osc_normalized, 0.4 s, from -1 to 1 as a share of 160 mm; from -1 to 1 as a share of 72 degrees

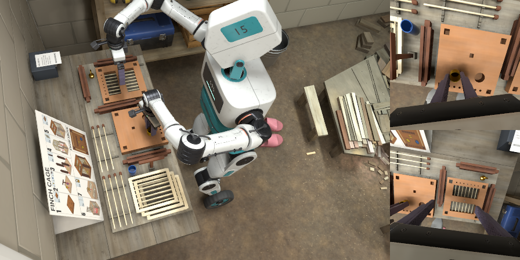R 476 -265 1065, 0 0 -100, 0 -100 0, 128. L 397 -6 935, 0 0 -100, 29 -96 0, 33. Base. Camera 612 706 2328, -26 -41 -87, -94 32 12

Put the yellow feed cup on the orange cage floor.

[0.000, 0.000, 0.000, 0.000, 0.000, 0.000, -1.00, -0.001, -0.001, -0.046, 0.005, -0.004, 0.000, 0.52, 0.000, 0.000, 0.000]
